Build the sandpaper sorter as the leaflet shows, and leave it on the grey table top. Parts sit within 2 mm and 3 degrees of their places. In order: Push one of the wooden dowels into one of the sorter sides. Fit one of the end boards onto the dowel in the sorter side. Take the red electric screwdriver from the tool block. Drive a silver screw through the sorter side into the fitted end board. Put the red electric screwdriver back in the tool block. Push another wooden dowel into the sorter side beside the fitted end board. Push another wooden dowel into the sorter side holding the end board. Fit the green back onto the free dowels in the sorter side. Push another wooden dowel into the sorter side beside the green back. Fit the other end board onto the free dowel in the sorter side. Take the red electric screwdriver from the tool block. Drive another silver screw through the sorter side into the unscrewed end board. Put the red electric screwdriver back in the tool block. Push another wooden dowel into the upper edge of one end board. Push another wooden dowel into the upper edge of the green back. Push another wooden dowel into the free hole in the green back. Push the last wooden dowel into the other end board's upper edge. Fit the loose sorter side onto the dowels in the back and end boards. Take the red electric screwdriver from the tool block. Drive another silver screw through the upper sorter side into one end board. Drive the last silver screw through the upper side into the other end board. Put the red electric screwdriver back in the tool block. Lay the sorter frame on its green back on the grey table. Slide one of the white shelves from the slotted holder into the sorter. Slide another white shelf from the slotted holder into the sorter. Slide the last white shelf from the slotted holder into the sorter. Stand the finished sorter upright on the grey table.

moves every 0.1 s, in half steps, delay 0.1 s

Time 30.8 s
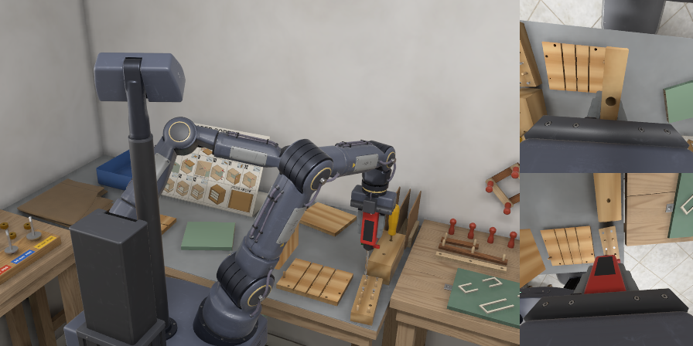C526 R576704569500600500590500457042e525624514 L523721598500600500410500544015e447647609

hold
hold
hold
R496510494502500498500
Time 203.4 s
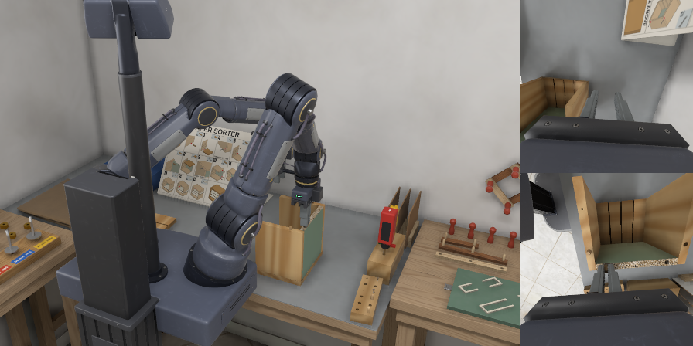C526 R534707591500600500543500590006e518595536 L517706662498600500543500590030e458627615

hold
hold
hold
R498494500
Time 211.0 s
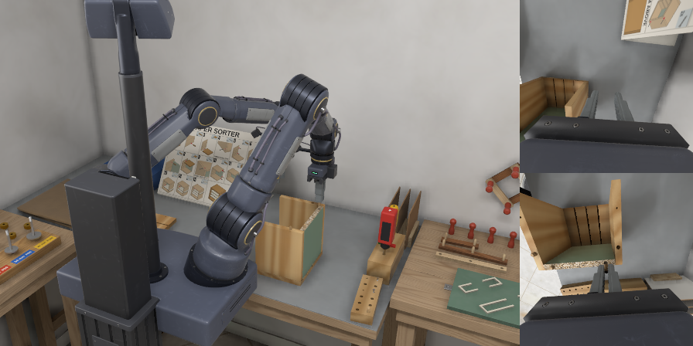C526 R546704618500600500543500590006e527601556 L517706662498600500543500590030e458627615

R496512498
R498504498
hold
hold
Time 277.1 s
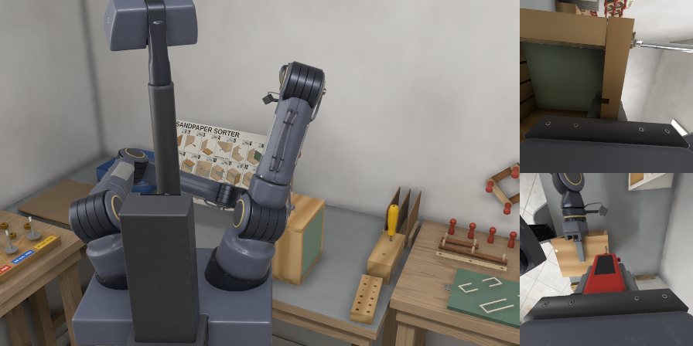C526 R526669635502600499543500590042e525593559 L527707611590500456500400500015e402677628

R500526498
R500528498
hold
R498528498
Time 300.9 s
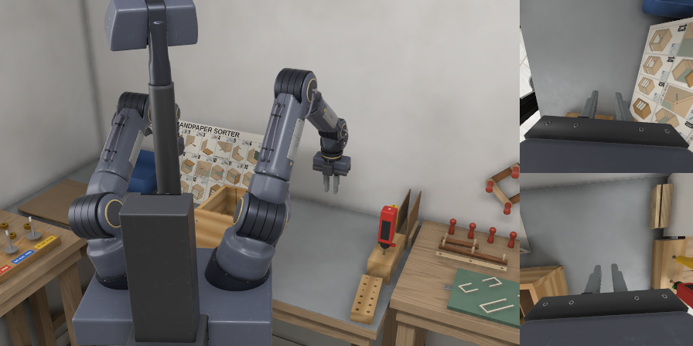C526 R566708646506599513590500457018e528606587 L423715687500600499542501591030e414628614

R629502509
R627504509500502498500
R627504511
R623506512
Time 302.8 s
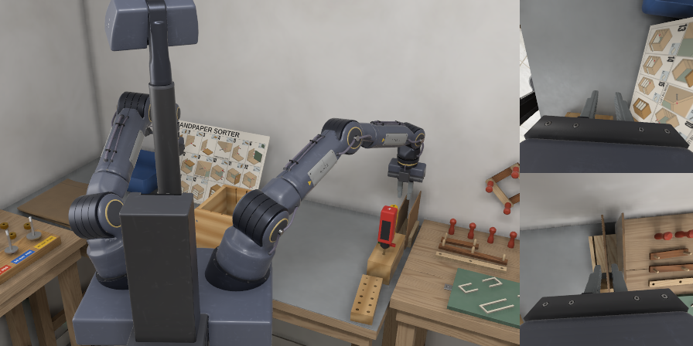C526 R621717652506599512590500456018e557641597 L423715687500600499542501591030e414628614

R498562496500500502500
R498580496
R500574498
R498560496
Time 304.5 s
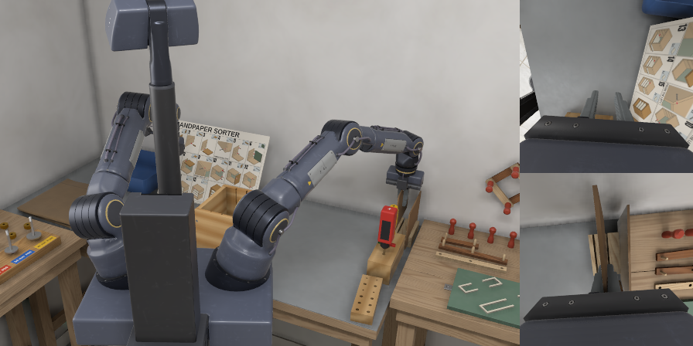C526 R618718651506599513590501456003e553635597 L423715687500600499542501591030e414628614

R405416494
R391430493
R385446492500500500500
R379454492
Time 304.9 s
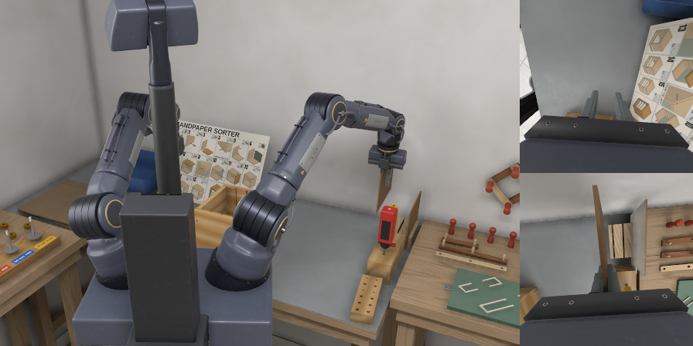C526 R594701650506599513590501456003e539614590 L423715687500600499542501591030e414628614

R375462491
R377468492500498500500
R379472492e443454465
R373476493
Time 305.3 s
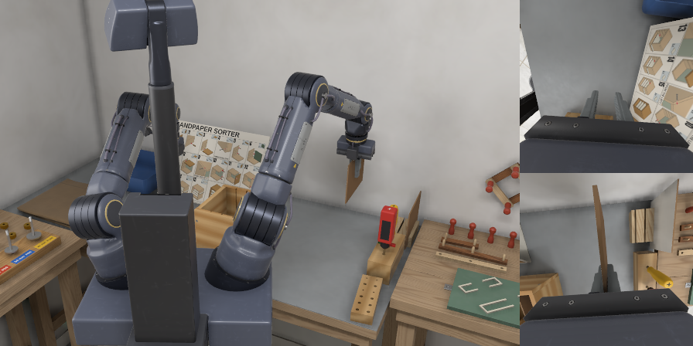C526 R571695649506599514590501457003e526602581 L423715687500600499542501591030e414628614

R373480493500500498500
R371482493
R375484491
R373488491
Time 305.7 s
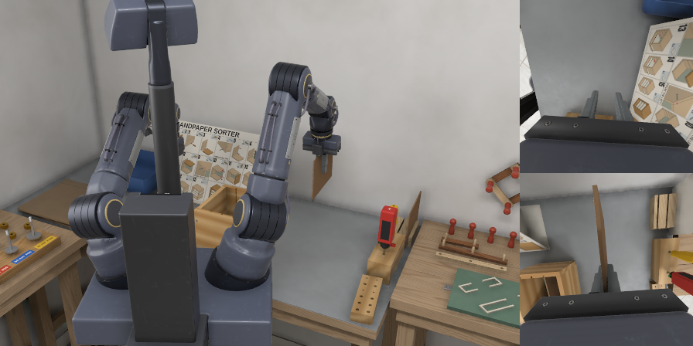C526 R544691648507599514590500457003e516595573 L423715687500600499542501591030e414628614

R375492493502498502500
R375494493
R375496493
R375498493500500500500
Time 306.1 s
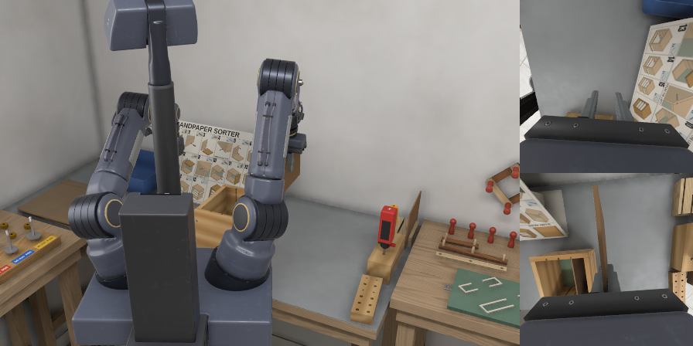C526 R517690646507599515591500458003e509593569 L423715687500600499542501591030e414628614

R373502491
R377506490
R383516492e435506512
R397526493502498500500
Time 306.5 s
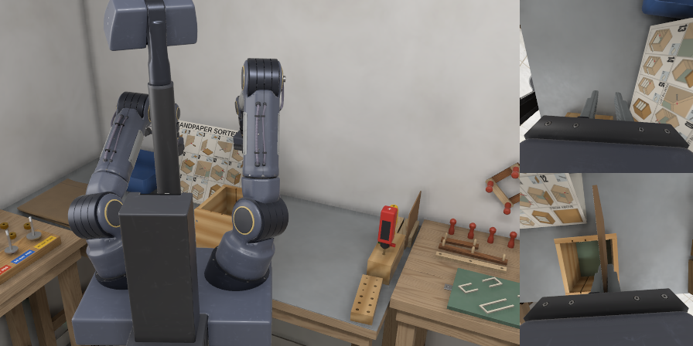C526 R490691645507599515591500458003e497593570 L423715687500600499542501591030e414628614

R437534495
R474538496500500500500
R496524498
hold
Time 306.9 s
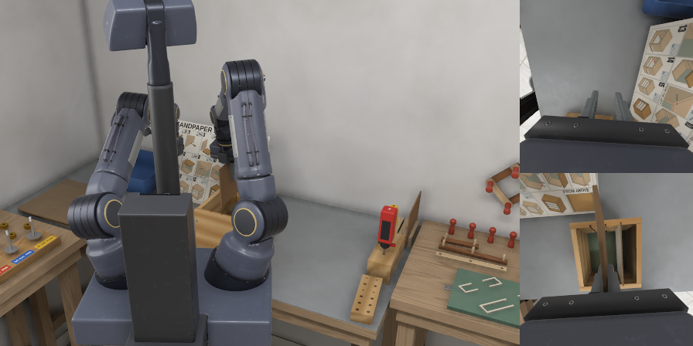C526 R479698644508599515591499458003e490595573 L423715687500600499542501591030e414628614

hold
hold
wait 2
R502500498
R504500498
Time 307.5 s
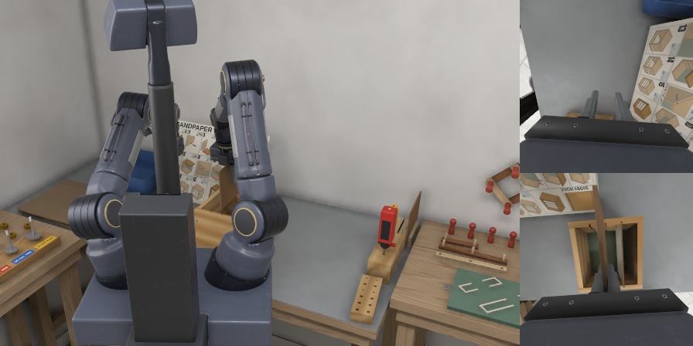C526 R479699644507599515591500458003e490595573 L423715687500600499542501591030e414628614

hold
hold
hold
R509488493
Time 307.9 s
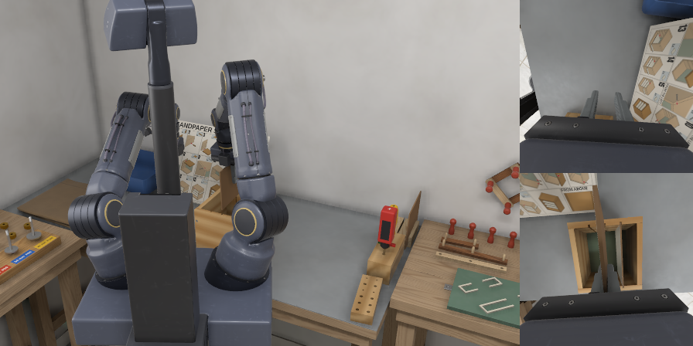C526 R479699644507599515591500458003e490595573 L423715687500600499542501591030e414628614

R523478486
R538482477
R548494472498500502500
R554500469
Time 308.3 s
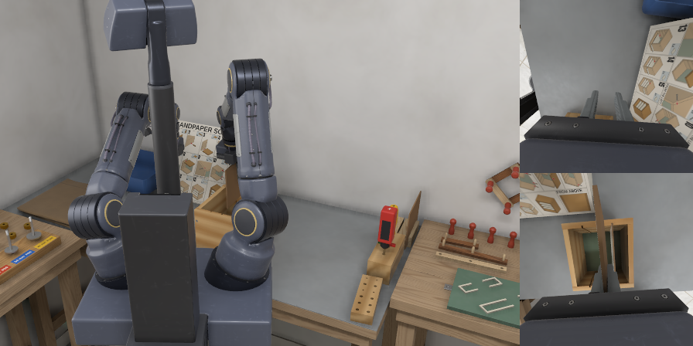C526 R486696640507599515591500458003e496593569 L423715687500600499542501591030e414628614

R556500469498502500500
R552500471498502500500
R546504474
R527512482
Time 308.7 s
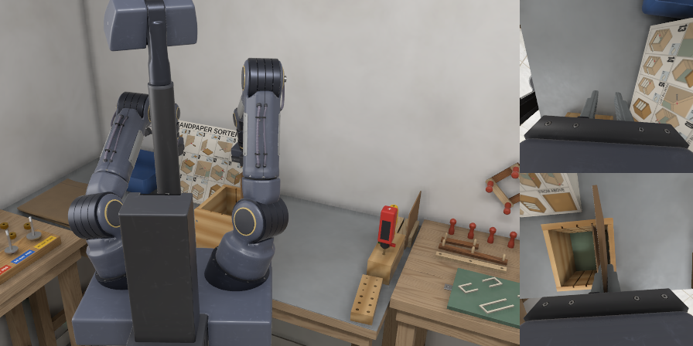C526 R498697634506599513590500457003e504591565 L423715687500600499542501591030e414628614

R511516491
R502510498
R500504498
hold
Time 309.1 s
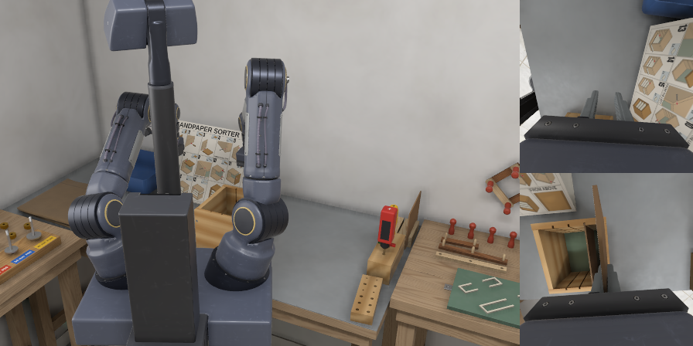C526 R499699634506599513590500457003e504592566 L423715687500600499542501591030e414628614

hold
hold
R500502498
R500506498
R500510498
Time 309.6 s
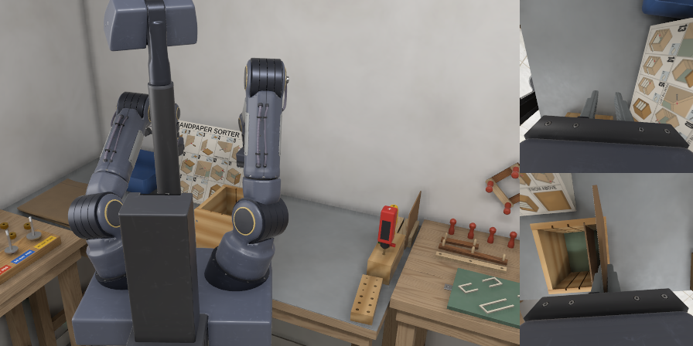C526 R499701634506599513590500457003e504592566 L423715687500600499542501591030e414628614

R500508498
R498508498
R498508498
R500508498
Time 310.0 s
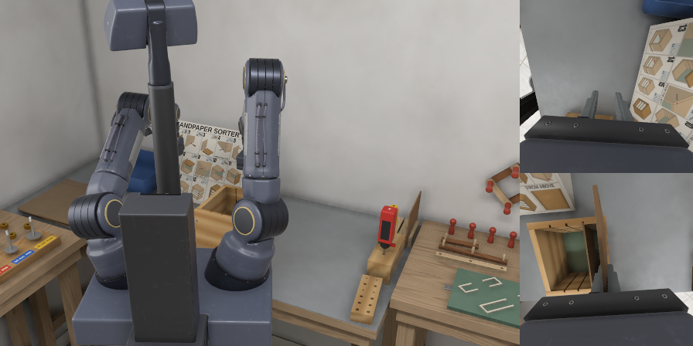C526 R499703634506599513591500457003e503592568 L423715687500600499542501591030e414628614

R500510496
hold
R500508496
hold
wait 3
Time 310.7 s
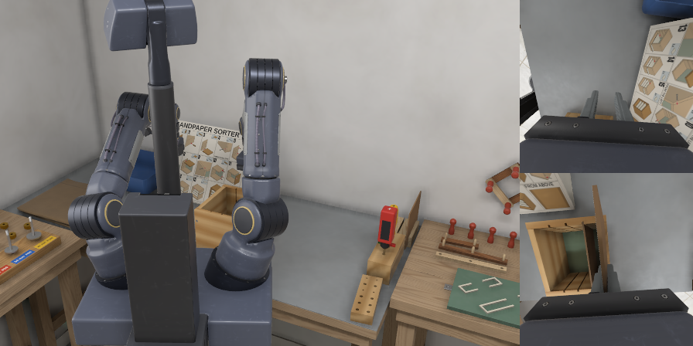C526 R499703634506599513591500457003e503592568 L423715687500600499542501591030e414628614

hold
R500488498
R496478498
R478480506
R461488515
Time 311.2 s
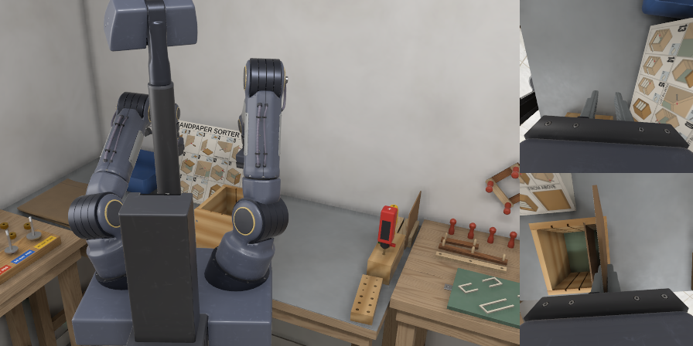C526 R498700635506599514590500457003e503592567 L423715687500600499542501591030e414628614

R452494522502500500500
R450498524
R452498522502500500500
R452498520502500500500
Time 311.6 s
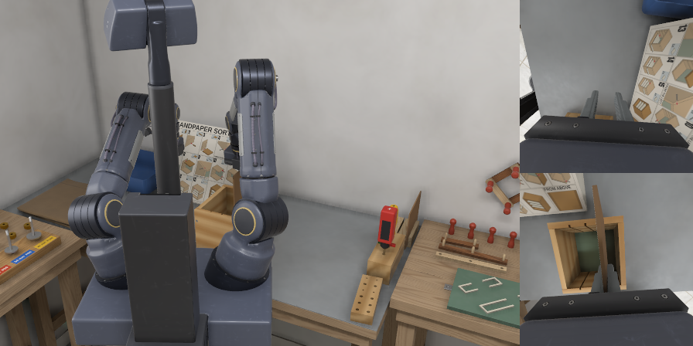C526 R486700640507599514590500457003e496593571 L423715687500600499542501591030e414628614

R454498520
R459498518502500500500
R475498510
R492498503502500500500
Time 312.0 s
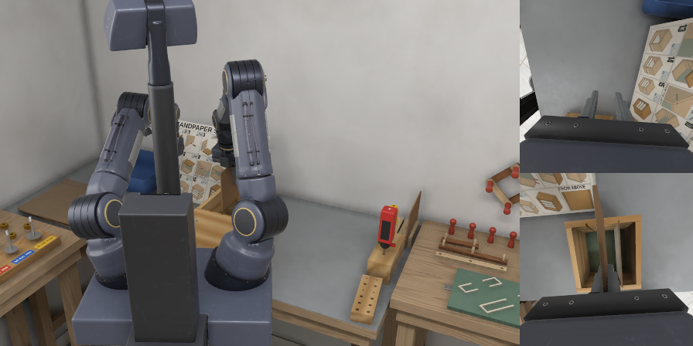C526 R479700644507599515590500457003e490595573 L423715687500600499542501591030e414628614

hold
hold
R500506496
R500512496502498498500
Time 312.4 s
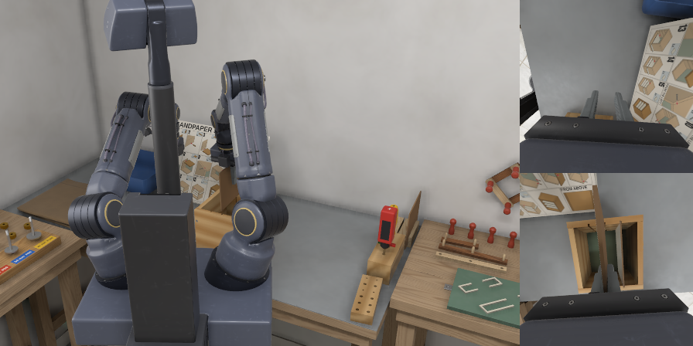C526 R479700644507599516590501457003e490595573 L423715687500600499542501591030e414628614

R502514498
R502510498
R502506496
R502504496500498500500
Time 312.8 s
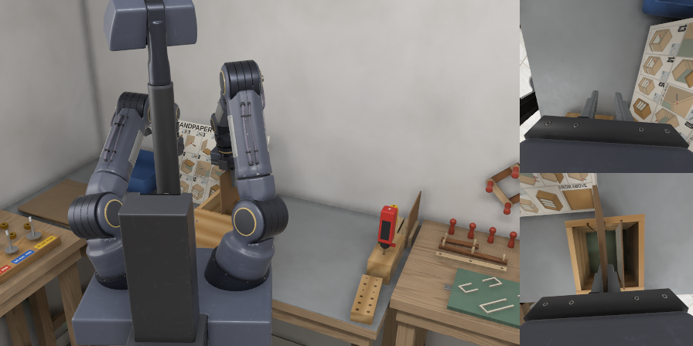C526 R479702644507598516591500458003e490595574 L423715687500600499542501591030e414628614

R504504496502496500500
R506504496502496498500
R506504496502496498500
R504502496502496498500
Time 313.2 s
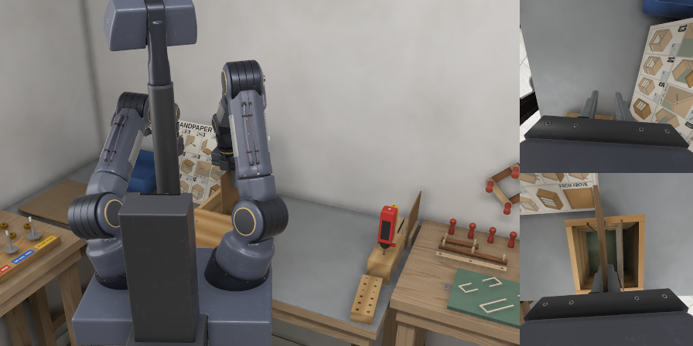C526 R479703643506598517592501460003e490595574 L423715687500600499542501591030e414628614

R499500494
R497502492498500498500
R497504492
R497504494496502500500
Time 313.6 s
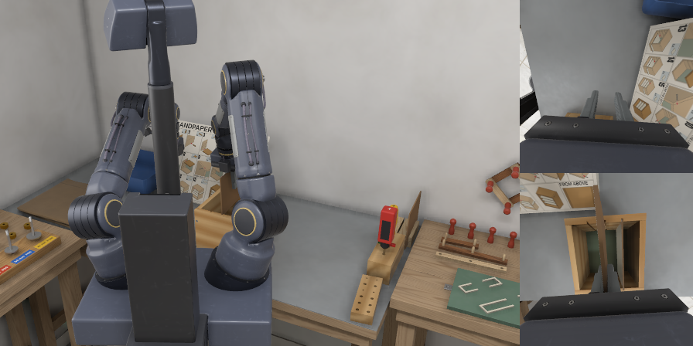C526 R479704643507598516592500460003e490595575 L423715687500600499542501591030e414628614

R500502496496502500500
R501502494496502502500
R501502494496504502500
R503502494
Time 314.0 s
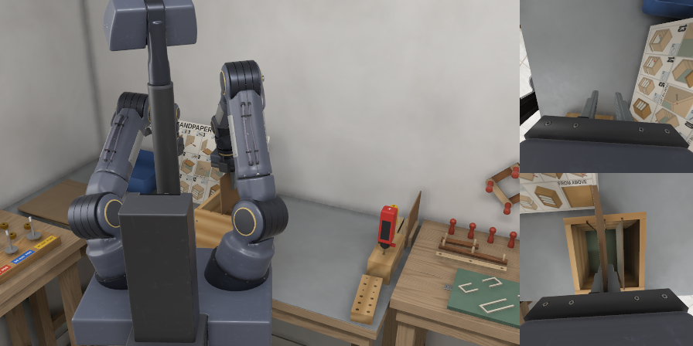C526 R479704643507598516591501459003e490595575 L423715687500600499542501591030e414628614

R503502494494506501500
hold
R503502494496506500500
hold
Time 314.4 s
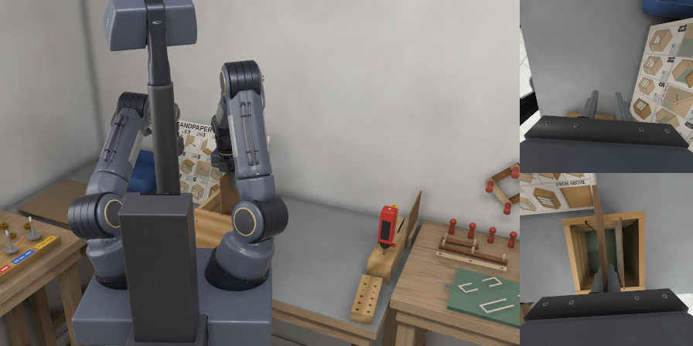C526 R479704643507599515590500457003e489596575 L423715687500600499542501591030e414628614

R502502496496502500500
R500502496496498500500
R500504498
R500504498
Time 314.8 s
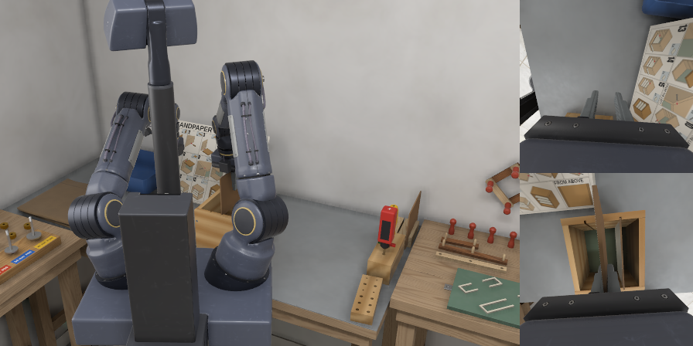C526 R479705643507599514590500457003e490596576 L423715687500600499542501591030e414628614

hold
hold
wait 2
R500526496
R500554496
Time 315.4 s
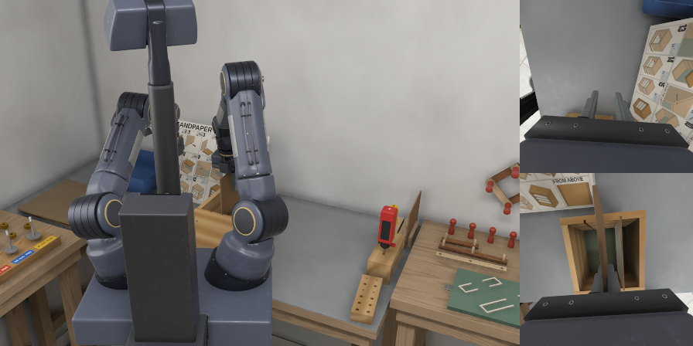C526 R479707643507599514590500457003e489597578 L423715687500600499542501591030e414628614

R500570496
R500574496
R500576496
R500572496
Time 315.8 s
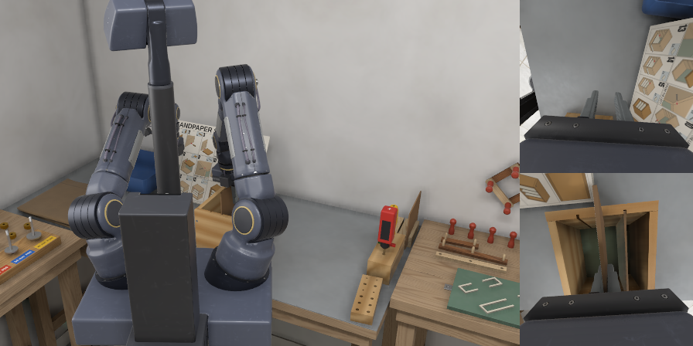C526 R479721643507599513590500457003e484603587 L423715687500600499542501591030e414628614

R499566494
R499554494
R499542494
R500530496500500500515
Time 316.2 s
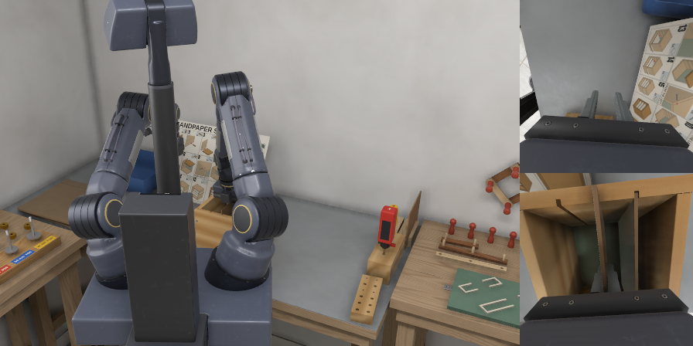C526 R479734643506599513590500457003e481610595 L423715687500600499542501591030e414627614

R500516496
hold
hold
hold
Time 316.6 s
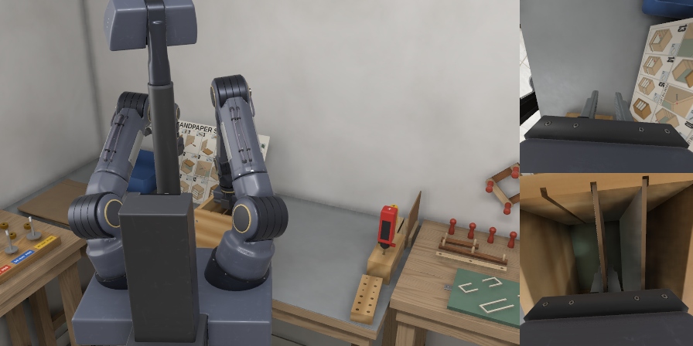C526 R479737642506599512590500457017e481611596 L423715687500600499542500591030e414628614

hold
R500492498
R500462498
R500428498
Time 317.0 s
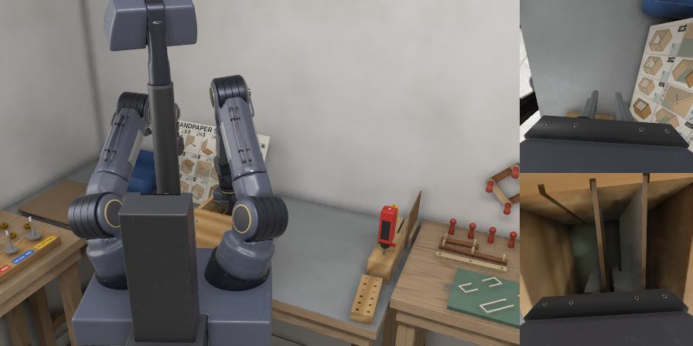C526 R479736642506599512590500457018e482609594 L423715687500600499542501591030e414628614

R502406498
R506406497
R526426500
R552452502
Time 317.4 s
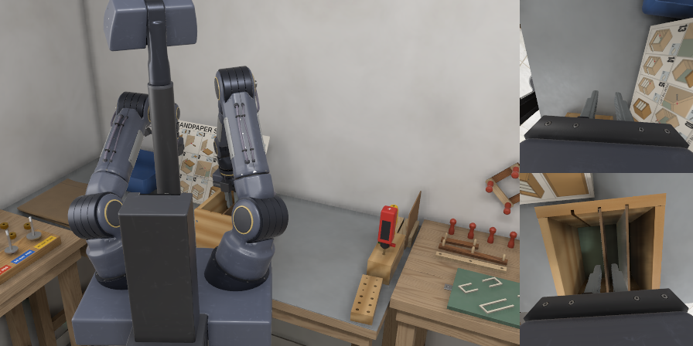C526 R481716642506599513590500457018e488600583 L423715687500600499542501591030e414628614

R591470502
R619480504
R633486501
R637488500
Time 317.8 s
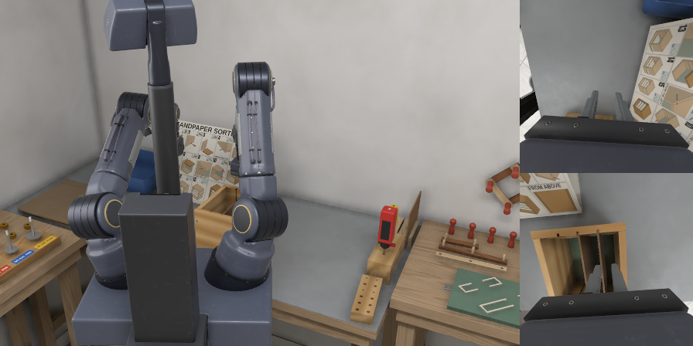C526 R501711644506599513590500457018e503597580 L423715687500600499542501591030e414628614

R631492503
R633492503
R633494503
R631494503
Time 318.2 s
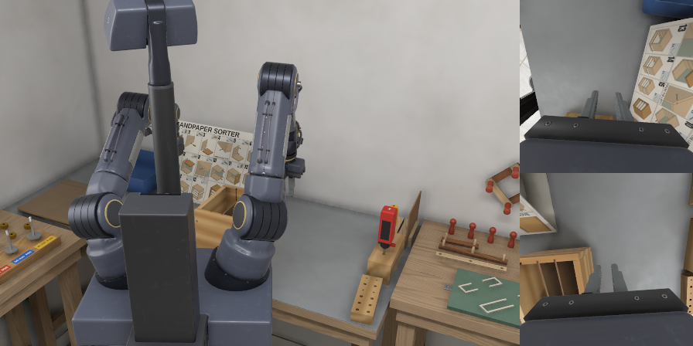C526 R530709644506599513590500457018e517599580 L423715687500600499542501591030e414628614

R631496503
R629496503
R631498503
R631498503
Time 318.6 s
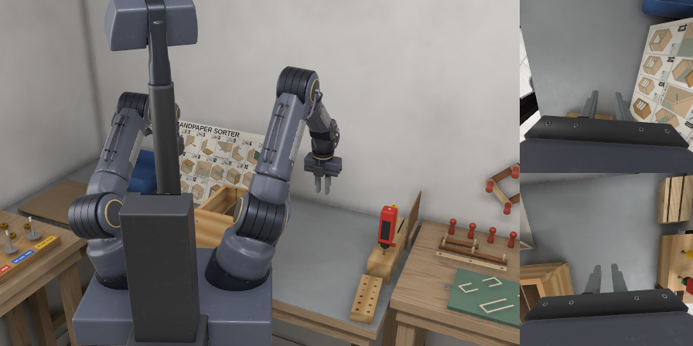C526 R559709645506599513590500457018e529604583 L423715687500600499542501591030e414628614

R631498501
R631500501500502498500e551548532
R631502503e553558534
R631502503e561568531
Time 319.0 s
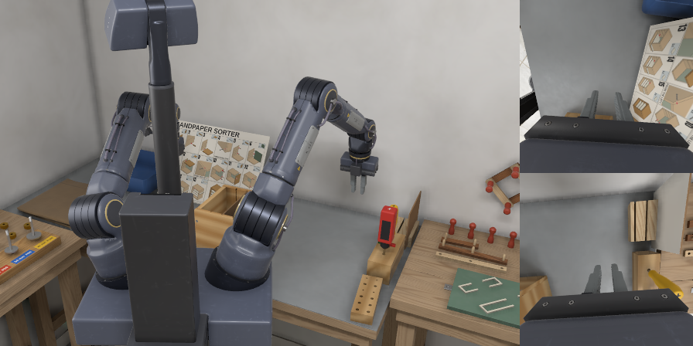C526 R588709646506599512590500457018e541614588 L423715687500600500542500591030e414628614

R629504503e566578526
R631506503
R611510503
R597514502
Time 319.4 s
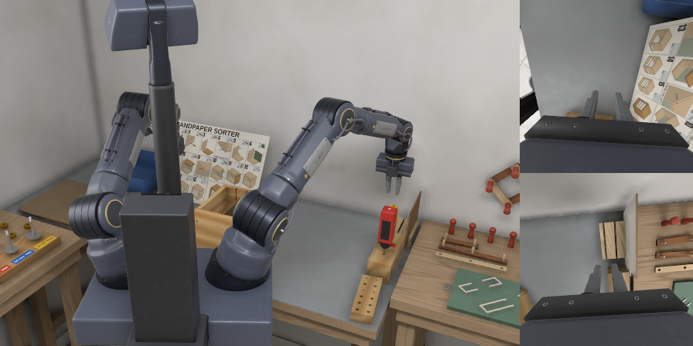C526 R619711647506599512590500456018e555633593 L423715687500600500542501591030e414628614

R571518504
R542528500
R516526501502500500500
hold
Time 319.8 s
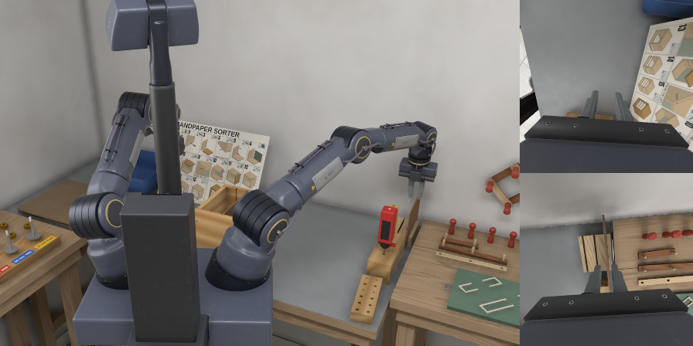C526 R629717648506599512590500456018e563648594 L423715687500600499542501591030e414628614

hold
hold
hold
hold
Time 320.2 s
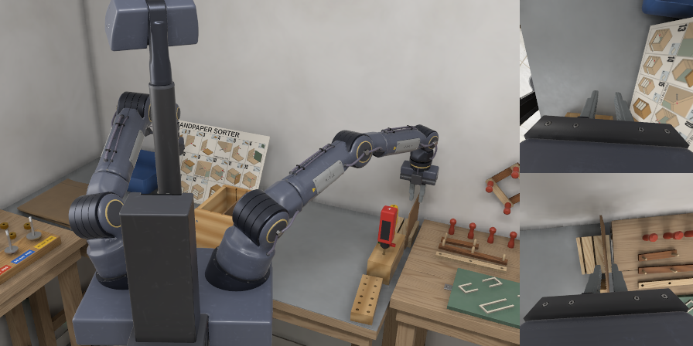C526 R629717648506599512590500456018e563649594 L423715687500600499542501591030e414628614

hold
R494496497
hold
hold
hold
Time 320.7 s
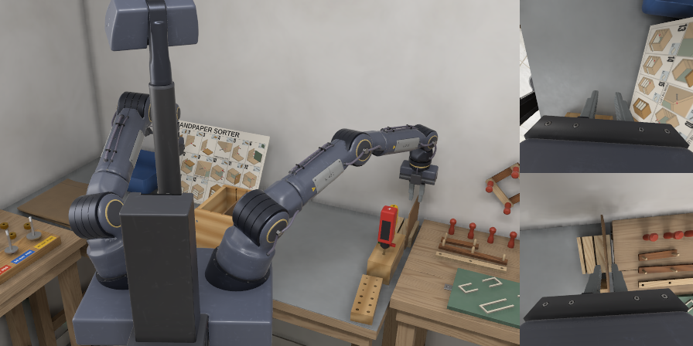C526 R629717648506599513590500456018e563648594 L423715687500600499542501591030e414628614

R498530498
R498564498
R498582496
R498576498
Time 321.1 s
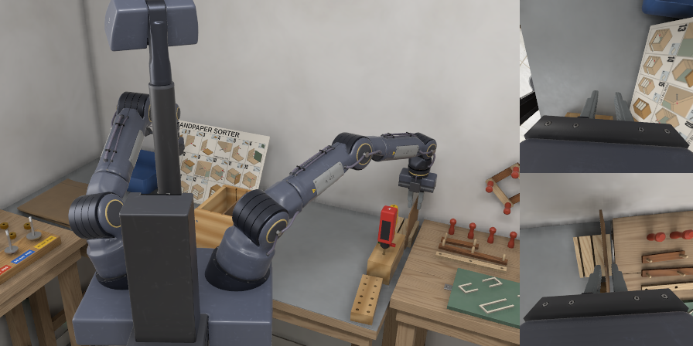C526 R629729648506599512590500456018e564653595 L423715687500600499542501591030e414628614

R496558498
R498536498500502498481
R498516496
hold
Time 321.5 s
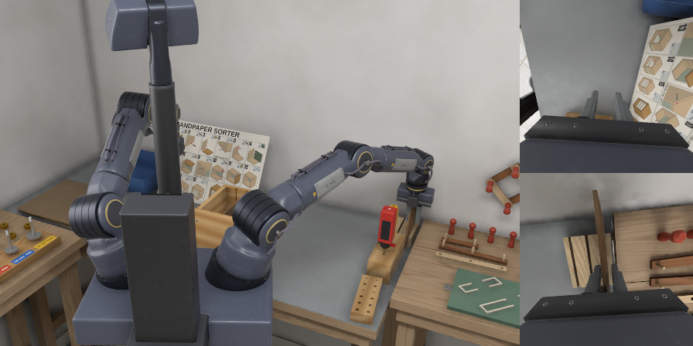C526 R629738648506599512590500456016e565657596 L423715687500600499542501591030e414628614

hold
hold
hold
R498492498
R498466498
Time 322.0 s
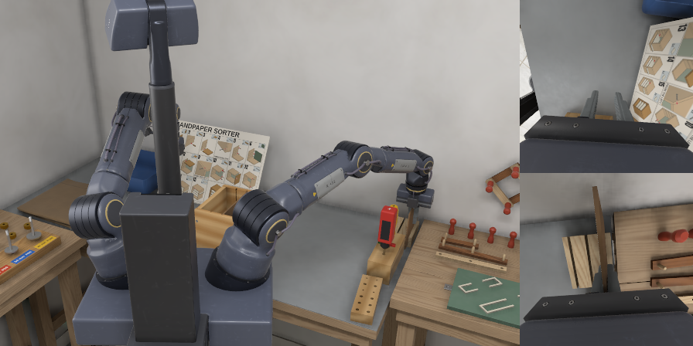C526 R629738648506599512590500456003e565657596 L423715687500600499542501591030e414628614

R498436498
R492414499
R480406500
R454406504
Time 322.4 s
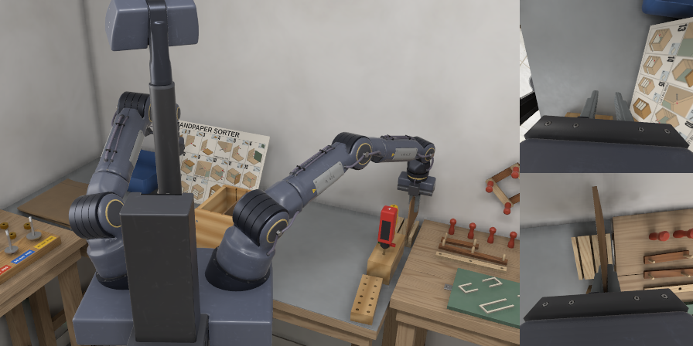C526 R626720648507599512590499456003e562646594 L423715687500600499542501591030e414628614

R428412508500498500500
R409422510
R399438511
R389452512e431422492
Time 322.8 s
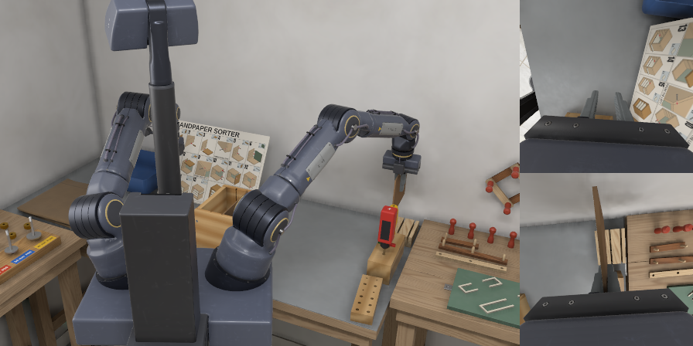C526 R610706650507599513590499456003e550625592 L423715687500600499542501591030e414628614

R385460512502500500500
R385466512
R381470512
R381474514
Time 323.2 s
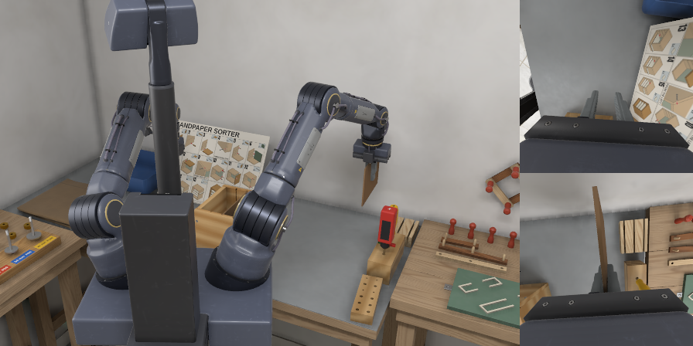C526 R582698654507599514590500456003e536611588 L423715687500600499542501591030e414628614

R379478514
R383482512
R381484512
R379486512
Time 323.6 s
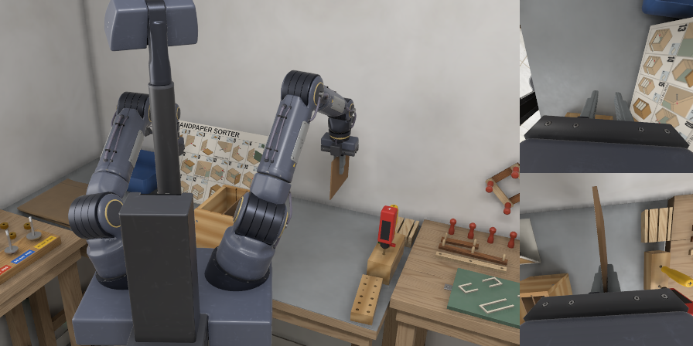C526 R559695657507599513590500456003e525603584 L423715687500600499542501591030e414628614

R380488510502498500500
R382490510
R381492512
R380494510
